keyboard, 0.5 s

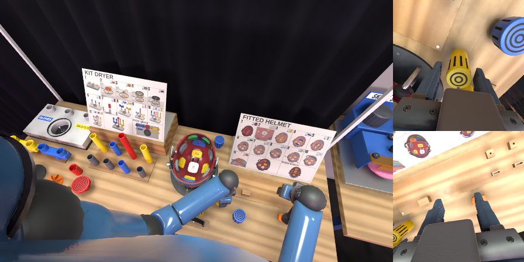R 366 786 223, 15 94 31, 90 0 -43, 56. L 113 896 241, 0 100 0, 3 0 -100, 59. Base. Head 14 56. Camera 971, 0 83 56, 100 0 0

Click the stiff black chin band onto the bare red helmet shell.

L> r26 s1
